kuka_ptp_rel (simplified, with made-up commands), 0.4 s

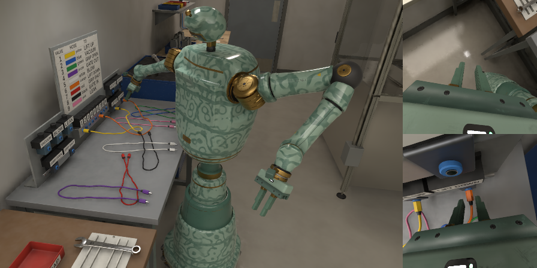R joints 119 130 -125 60 109 -51 -14, 48 -821 71, 33 -33 -88, -70 -72 0, 26. L joints 50 128 -103 138 32 -14 57, 190 479 154, 50 0 -87, -1 -100 0, 25. Torso joints 422. Base. Camera 822 942 827, -55 -69 -47, -80 60 5

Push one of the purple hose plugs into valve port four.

R: PTP_REL {A1 -16.03, A2 8.50, A3 8.57, A4 22.92, A5 1.14, A6 -5.73, A7 4.41}
L: PTP_REL {A1 -0.09, A2 -0.21, A3 0.37, A4 0.20, A5 0.30, A6 -0.59, A7 0.27}
